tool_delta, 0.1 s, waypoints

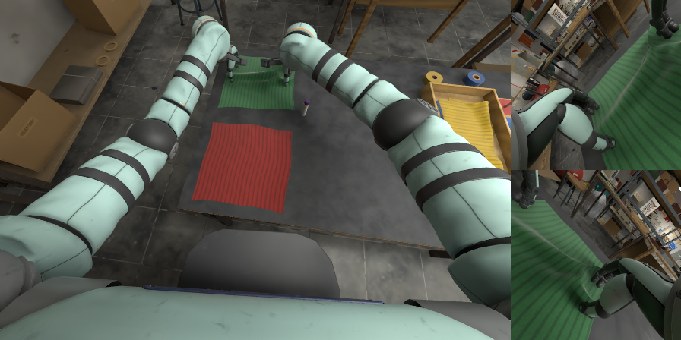R 101 482 523, 1 100 0, 18 0 98, 38, tips 12 14 104, 18 65 105, 3 65 105. L -83 482 551, 0 100 0, -16 0 -99, 52, tips 12 -7 105, 18 -72 105, 3 -72 105. Base. Camera 495, -1 93 36, 100 1 0

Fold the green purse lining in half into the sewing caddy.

R498509498500500500501t500499500i500500500m500500500 L500500506500501500501t500501500i500500500m500500500 B500500500
